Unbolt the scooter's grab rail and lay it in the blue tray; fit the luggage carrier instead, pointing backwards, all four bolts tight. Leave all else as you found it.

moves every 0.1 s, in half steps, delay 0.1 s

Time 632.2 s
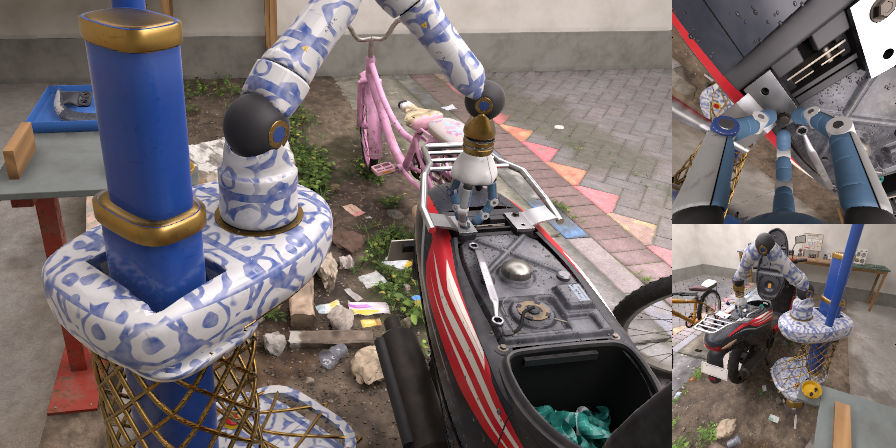C529 R571662547500600500574500433021t500482646i516509647m484509646e513544556

R500498500502382499500
R500498500501382502500
R500500500501380502500
R501500502501382502500
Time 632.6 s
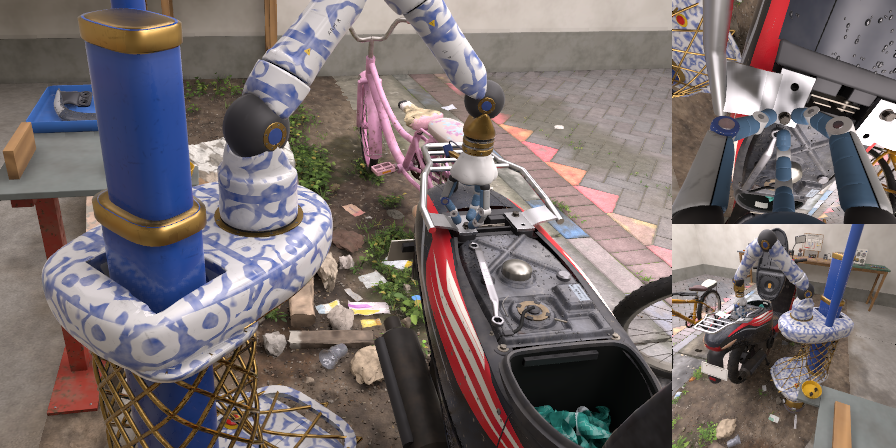C529 R571662548500600500596500527021t500482646i516509647m484509646e515541547

R500500500501382502500
R500500500500382500500
R500498500502382499500e509494471
R500498500501382502500
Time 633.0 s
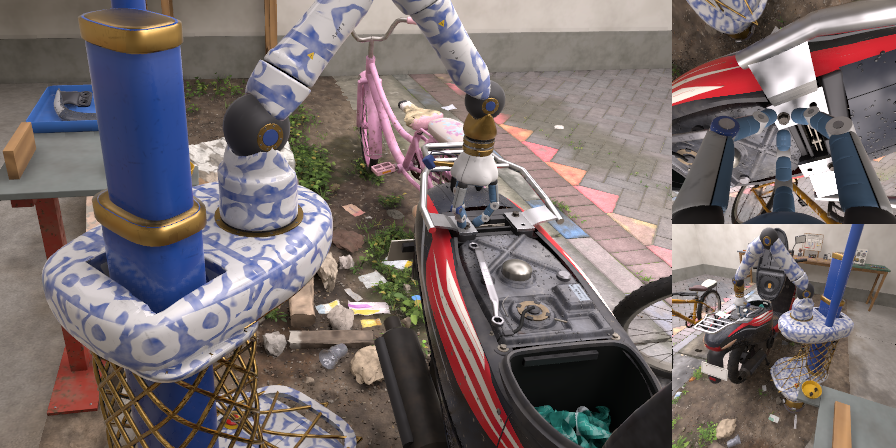C529 R571662548500600500549500587021t500482646i516509647m484509646e518539540

R500500500501382502500
R500500500500380500500
R499500498502382499500
R500500500503382500500
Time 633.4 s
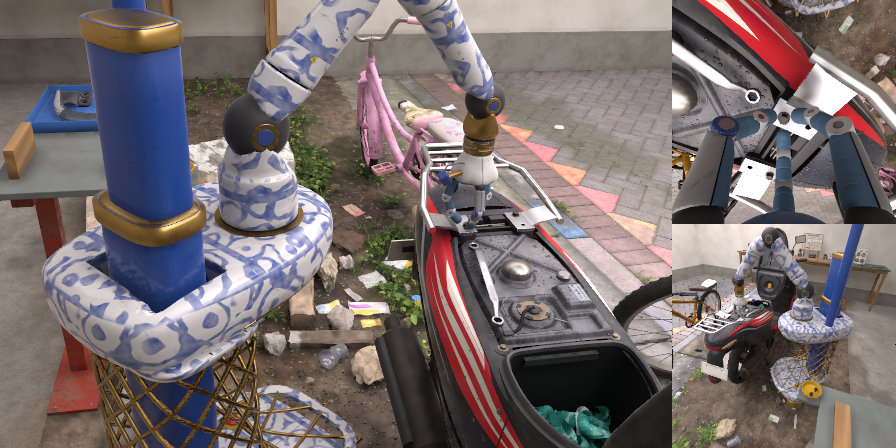C529 R571662548500600500463500593021t500482646i516509647m484509646e520539532

R502500499501380502500
R500502500500382500500
R500504500502382499500
R500506500502380499500
